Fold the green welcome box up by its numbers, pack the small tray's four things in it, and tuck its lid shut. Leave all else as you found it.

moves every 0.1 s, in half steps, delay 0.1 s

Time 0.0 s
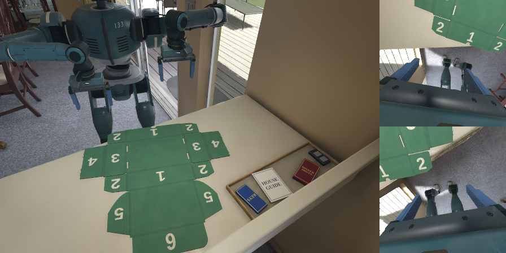C542 R413635427501600500404501473110e337581429 L492614449500600499403500474110e533572511

hold
R500494500 L500494500
R500484500e500484500 L500484500e500484500
R500474500e500472500 L500474500e500472500
R500474500e500472500 L500474500e500472500
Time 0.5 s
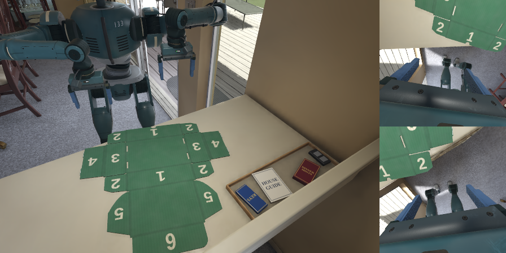C542 R413632427501600500404501473110e337580429 L492612449500600499403499474110e532571511

hold
hold
hold
hold
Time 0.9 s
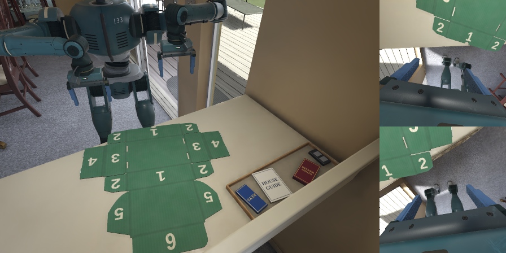C542 R413630427501600500404501473110e337576429 L492609449500600499403499474110e532567511

hold
B503504499
B509510498
B515517497
B521523496
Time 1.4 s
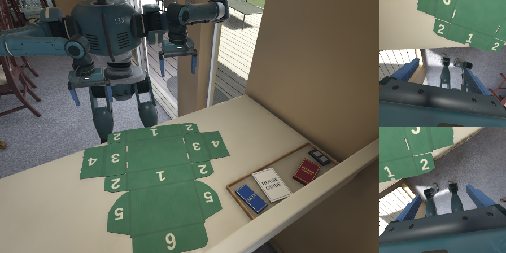C542 R415630426501600500404501474110e339576428 L494609447500600499403500474110e535567509

B525528494
B529532493
B530534493
B530534493
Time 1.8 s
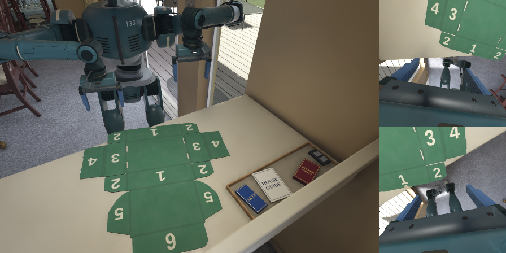C542 R428630418501600500403501475110e351576422 L508609438500600499403500476110e548567500

B529532493
B527529494
B523525495
B518520496
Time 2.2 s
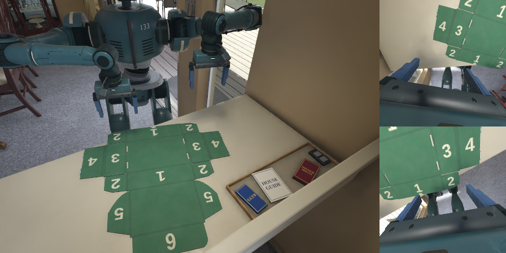C542 R443630409501600500403501477110e365576414 L522609427500600499403499478110e564567489

B512514497
B506507499
hold
hold
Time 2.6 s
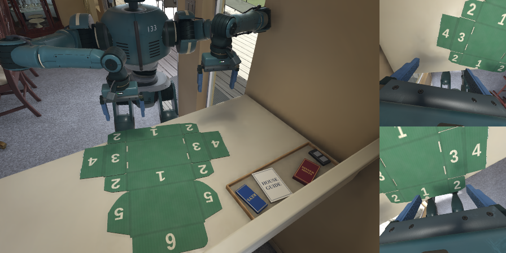C542 R448630406501600500403501478110e372576411 L528609423499600499402499478110e571567483

hold
hold
hold
E491500
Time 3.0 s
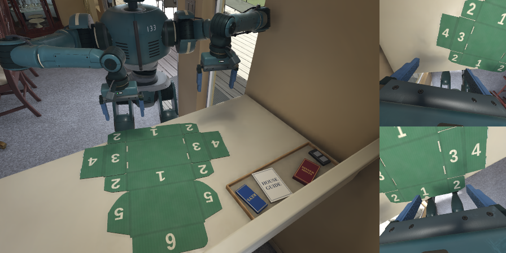C542 R448630406501600500403501478110e372576411 L527609424500600499402499478110e571567484

E476500
E464499
E468499
hold
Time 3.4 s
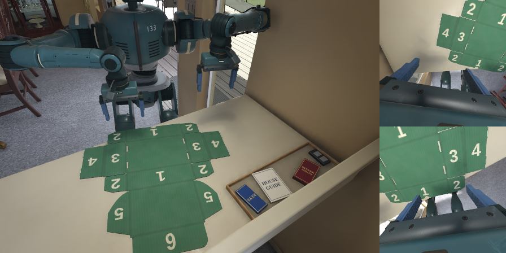C542 R448630406501600500403501478110e372576411 L527609424500600499402499478110e571567484

hold
hold
hold
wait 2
R493504478500534500460 L476516487500500500490
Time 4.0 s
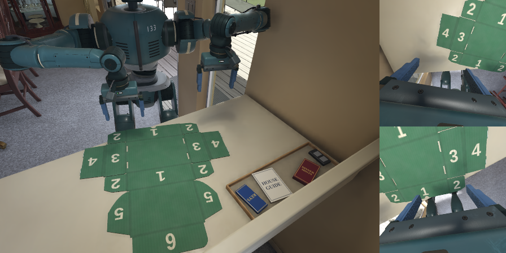C542 R448630406501600500403501478110e372576411 L527609424500600499402499478110e571567484

R487508456502566498460 L453530471
R482512445502580498460 L443538463
R483512447502582498460 L444536465
R485510447502582498464 L446536467
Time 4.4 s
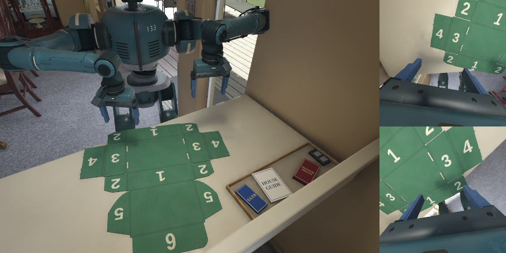C542 R445632398502600501401501516092e370577411 L520614419500600500402500478100e568567476

R485510447502580498500e496498501 L444536465e466498449
R483512447502580500500 L444536465e462498449
R483510447500580500500 L444536465
R485510447500580500500 L446536465
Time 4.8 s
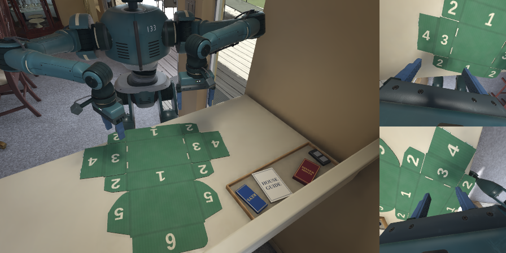C542 R442634387503600502428501570057e369577411 L508622411500600500402500478100e560567465

R484510445502580498500 L444536465
R483510447502580498500 L444536467
R485510449502580500500 L444536465
R485510447504582501500 L446536465
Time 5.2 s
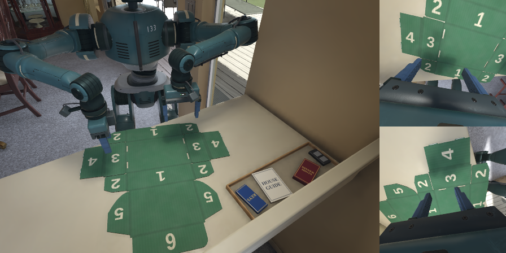C542 R439636375505600502480499598056e370579411 L496630404500600500402500478100e551570454

R485512447504580499500 L446536465500500500500
R485512447504580499500 L446536467e447514462
R485514447504580501500 L448540468e445516463
R491518449504580501500 L455548472
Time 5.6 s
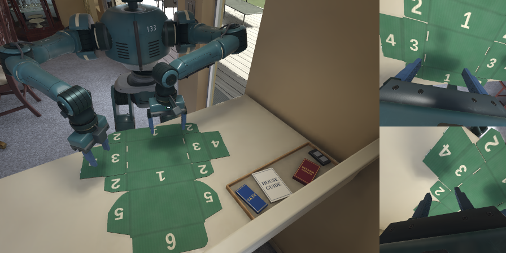C542 R435638364506600502539495592056e373581410 L484638396500600500402500478100e540573445

R500526455504580501500 L464558478
R511538468504580501500 L478566487
R521544480504578501500 L493566496
R527546490502562498500 L500542500
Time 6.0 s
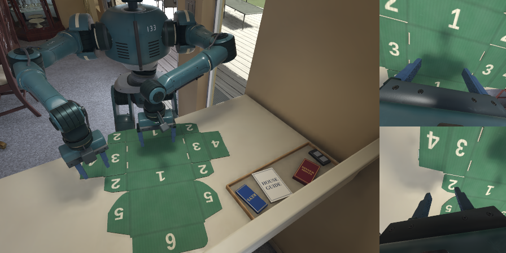C542 R435644355507600503584492554056e380584408 L476650391500600500402500478100e532580439

R528544494502542500500 L500514500
R517528498500522500500
R506510499500508500500
hold
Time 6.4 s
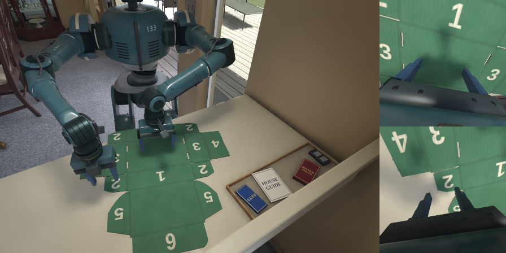C542 R440653353508600502597491522056e386588408 L476655391500600500402500478100e532583438

hold
R500518502 L500520500
R498534502 L500540500
R498530500 L500550500
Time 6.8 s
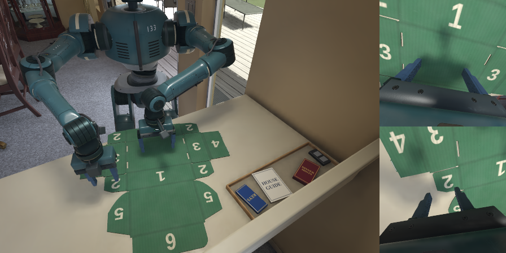C542 R440654353508600502597491522056e386589407 L476656391500600500402500478100e531584438

L500544500
L500530502
hold
hold
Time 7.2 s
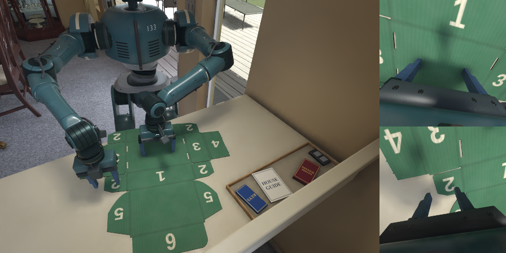C542 R440657354508600502597491522056e386591407 L476662391500600499402500478099e531587438

hold
hold
R499504496
hold
hold
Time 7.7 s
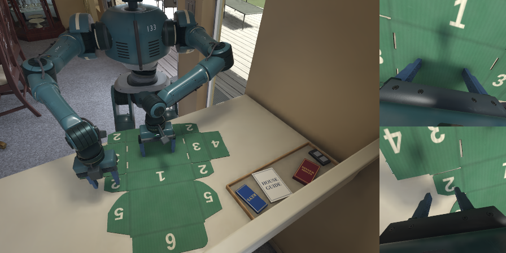C542 R440657353508600502597491522056e386591407 L476662391500600499402500478099e531587438

R501502496
hold
R501504496 L500532502
R504514499 L500536502
R505526503e504502499 L500540502
R504532501 L500542502
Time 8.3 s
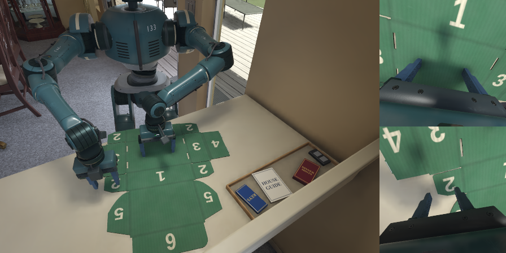C542 R440658353509600502597491522056e387592407 L476662391500600499402500478099e531587438

R503530497
R501522496
hold
hold
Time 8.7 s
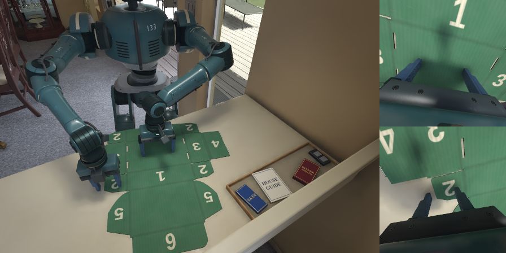C542 R441662354508600501597492522056e387592407 L476662391500600499402500478099e531587438

R518510500
R532504503
R532500503503500495500
R515494499502500492500
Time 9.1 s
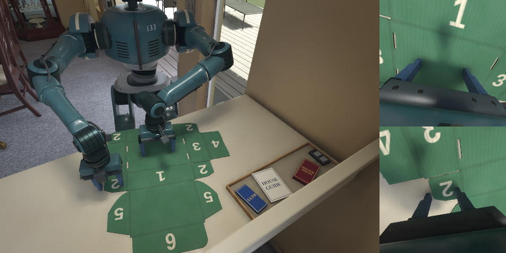C542 R443662355507600501597492522057e390593407 L476662391500600499402500478099e531587438

R513480499504498482500
R511466498505498477500
R501464496504500480500
R491476494502500492500
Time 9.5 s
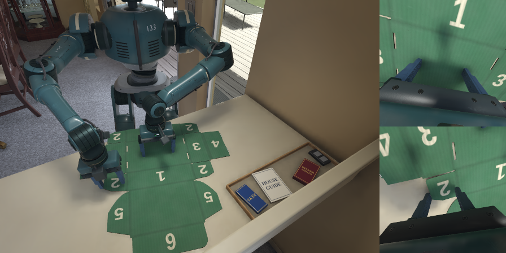C542 R444657355518598504596482521057e384591408 L476662391500600499402500478099e531587438

R484520490500500510500
R487558493497500522500
R507552497498500518500
R523518499499500506500
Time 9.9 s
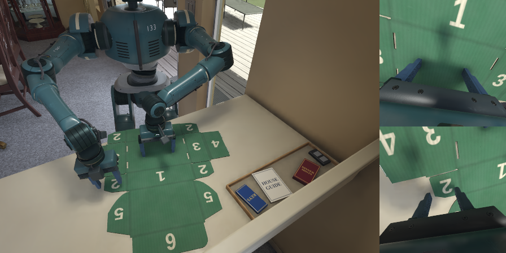C542 R442662355510599502597490521057e388593407 L476662391500600499402500478099e531587438

R521498499501498494500
R511488498503498486500
R513472499507500471500
R516458500509500459500
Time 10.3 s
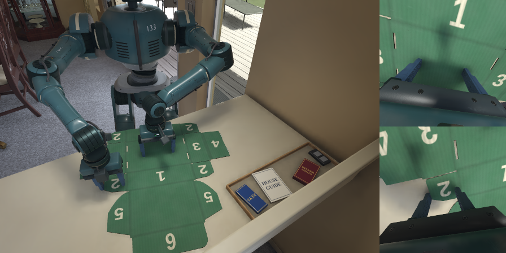C542 R444661355512599503597488522058e388593407 L476662391500600499402500478099e531587438

R520452500510498453500
R526452502510498453500
R530456503510500453500
R526462502510500455493
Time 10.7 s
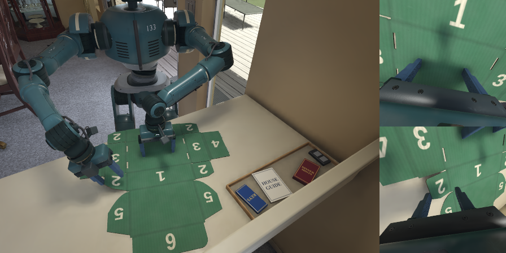C542 R445650355540591508589459520058e377594409 L476662391500600499402500478099e531587438

R491480494511498459500
R450500485510498463493
R429530480508500463500
R434556483507502467493
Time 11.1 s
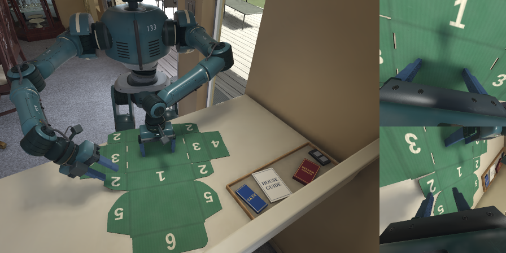C542 R443645354564576515574435517045e370599411 L476662391500600499402500478099e531587438

R466560488504500480500
R497544495502500492493
R530526503
R546514506502500500495
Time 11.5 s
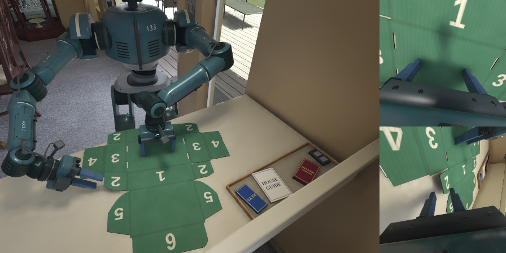C542 R435655353575564517562423514031e368608413 L476662391500600499402500478099e531587438

R550506507
R542502503500500502493
R534504502
R525508499500500500493
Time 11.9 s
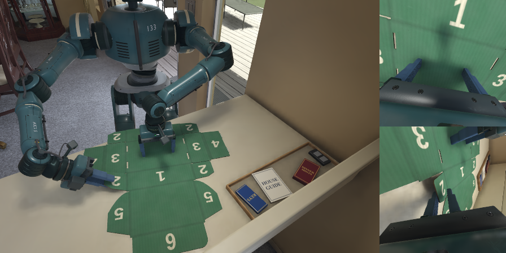C542 R445656355575564517563424515019e372609412 L476662391500600499402500478099e531587438

R513510499
R505506497502500500496
hold
R501504496500500500497
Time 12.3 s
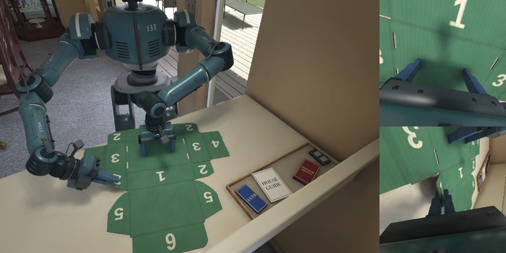C542 R447656356575564517563424514006e372609412 L476662391500600499402500478099e531587438

hold
hold
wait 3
R501508494
hold
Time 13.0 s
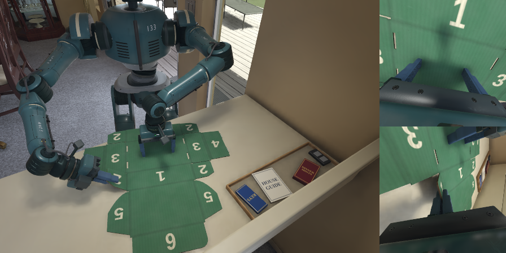C542 R447656356575564517563423515002e373609412 L476662391500600499402500478099e531587438

hold
R500498502480492498500
R497488512458484495500
R496484520450476495504
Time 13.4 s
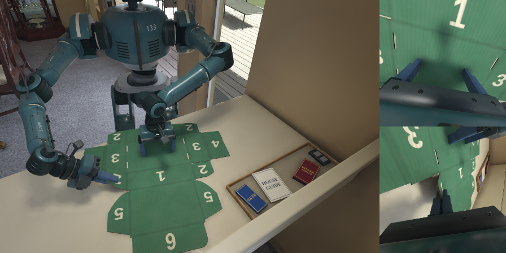C542 R447656356575564514562424519003e370609412 L476662391500600499402500478099e531587438

R492484525451472497500
R491488529452468502504
R491492531452468504500
R491498531452470506500e457486519
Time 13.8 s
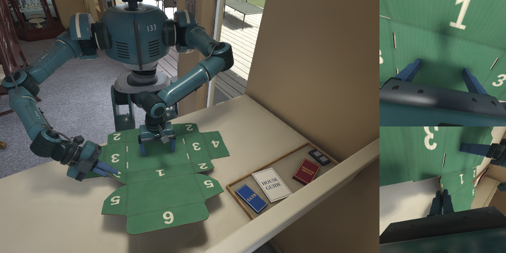C542 R446652360575566501554437555005e357608417 L476662391500600499402500478099e531587438

R491502533449474507504
R489506532448476511500
R489512530450480513500
R490516525450484513500
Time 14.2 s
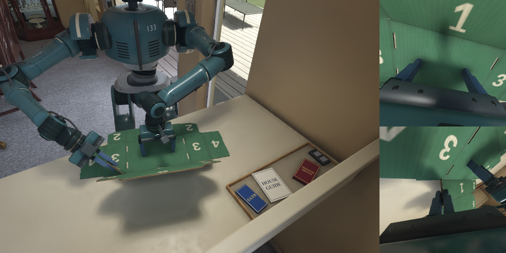C542 R444651367573567487546466582006e347606422 L476662391500600499402500478099e531587438

R491520523452488512504
R492522519455492510500
R493522515461496510500
R494516507478498507500
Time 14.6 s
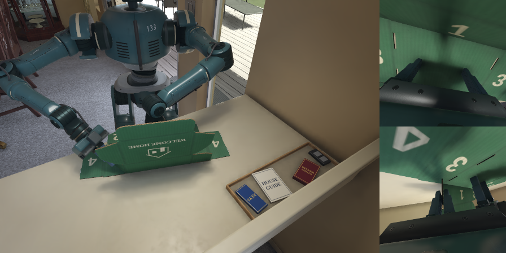C542 R443652372570563467541501591007e341604427 L476662391500600499402500478099e531587438

R498510500497498505500
R501504486526504504500e515502487
R505496477553508502500e532512476
R511492468569512501504e549514466 L500532502
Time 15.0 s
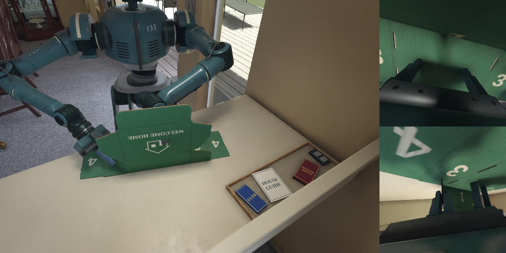C542 R442653373569564466542504591006e340605427 L476662391500600499402500478099e531587438

R515494458580520501504 L500510502
R515494460573522502500 L500494502
R512496476541514501504 L500492502
hold
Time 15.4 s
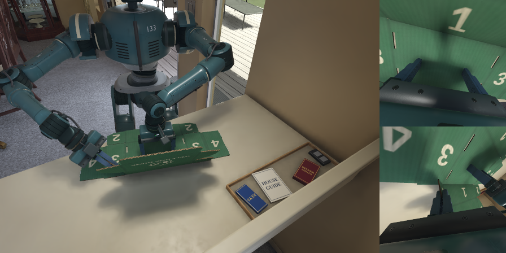C542 R444651366566575497551458575003e353607419 L476661391500600500402500478100e531586438

hold
R498500498
L500500498
hold
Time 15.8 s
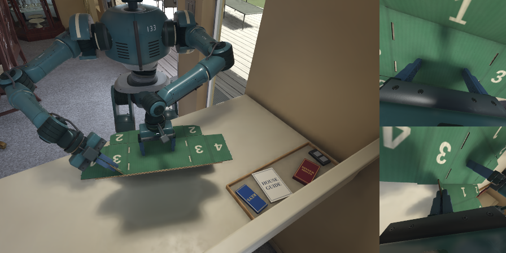C542 R445651365566575500552454572003e355607418 L476660391500600500402500478100e531586438

hold
hold
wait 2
R502498502 L500502502
hold
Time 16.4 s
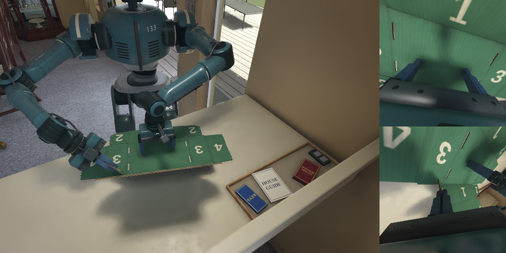C542 R445651365566575500553454572003e355607418 L476660391500600500402500478100e531586438

R500498502 L500502500
hold
hold
hold
B499497503
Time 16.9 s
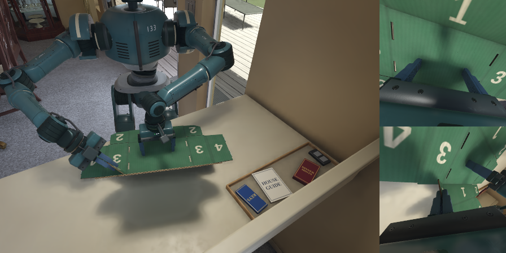C542 R445651365566575500553454572003e354607418 L476660391500600500402500478100e531586438

B499492508
B498486516
B498480523
B497474529
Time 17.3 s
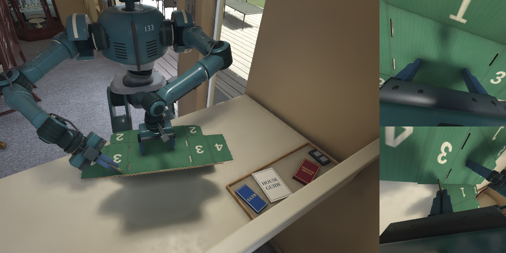C542 R446651365566575502550454574003e353607414 L476660392500600500403500474100e529586441

B497470533
B496467536
B496465539
B496464540
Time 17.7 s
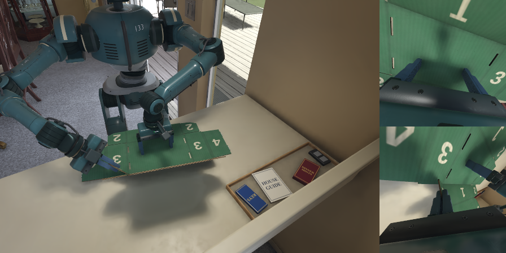C542 R447651364566575508543454578003e350607406 L474660394500600500406500465100e524586447

B497465540
B497467537
B497470534
B497474529
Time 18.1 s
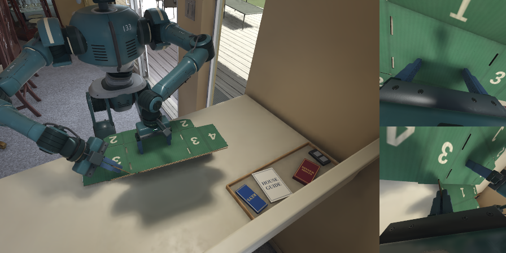C542 R449651364564575517532454583003e348607391 L473660397500600500411500454100e514586456

B497479524
B498484517
B499491510
hold
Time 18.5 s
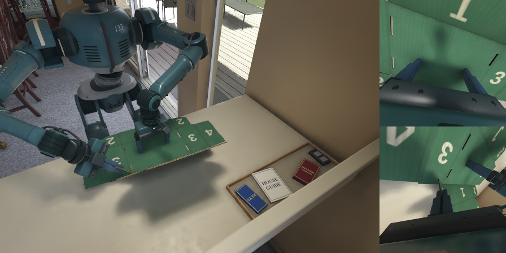C542 R450651364563575520528454584003e347607386 L472660398500600500414500449100e510586459

hold
hold
hold
hold
hold
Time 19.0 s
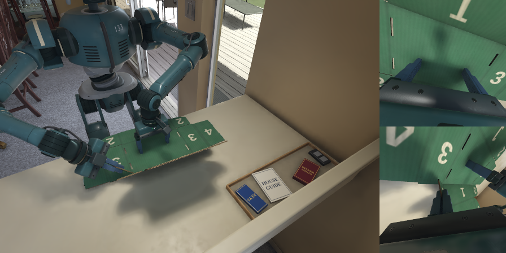C542 R450651364563575520528454584003e348607385 L472660398500600500414500449100e509586460

R497500501500492500500 L504500498
R493500503500486500517 L507504497
R495500501500490500500 L505526499
R497500501 L503544499
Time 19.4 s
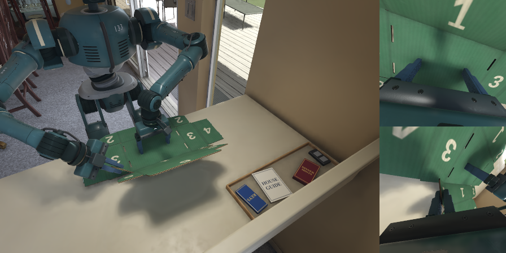C542 R449651364562575524522454586012e348607385 L472661397500600500414500449100e509586459

R500500500 L500500500
hold
hold
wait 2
L500514500
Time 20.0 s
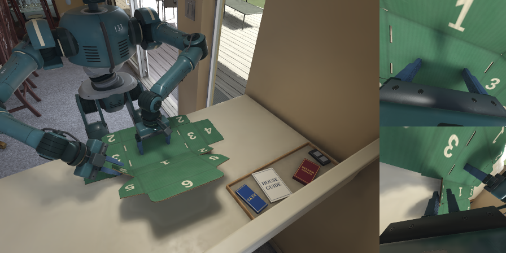C542 R449651364562575524522454586020e348607385 L472661397500600500414500449100e509587459

R497494498 L500526500
R474468489 L500532500
R448446485498498499493 L500540500
R434458521487488502500
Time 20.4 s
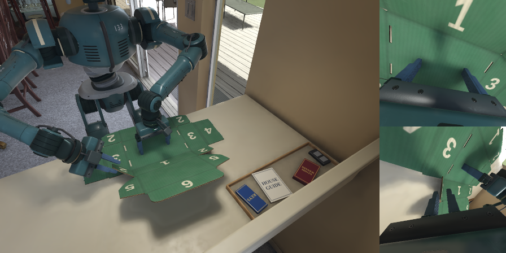C542 R446646363562575524522454586020e347606385 L472662397500600499414500449099e509587459

R433488565479476504500
R439506591474470505496 L502540501502500501500
R446512598472468504500
R465516605472468504497
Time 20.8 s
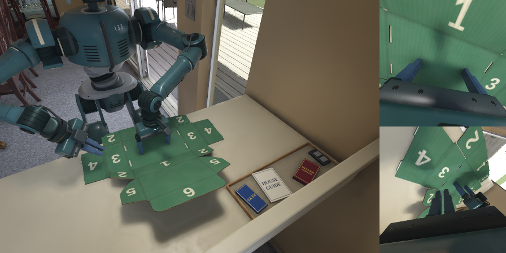C542 R431642378557580521508470595007e331602389 L472662397500600499414500449099e509587459

R485520607472468504500
R501524608472468504500
R507524609474470505500e520502491
R513526608474470505500e536504482
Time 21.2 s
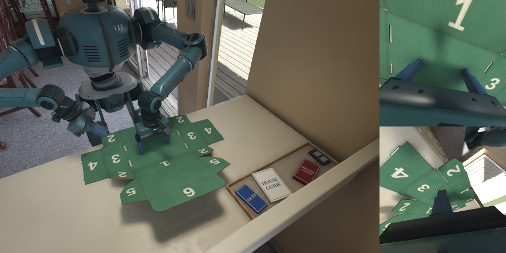C542 R428647402550585515485492599000e325601392 L472662397500600499414500449099e509587459

R517530605472468504500
R525542599472468504500
R531548586475472504500
R523532551483482501500
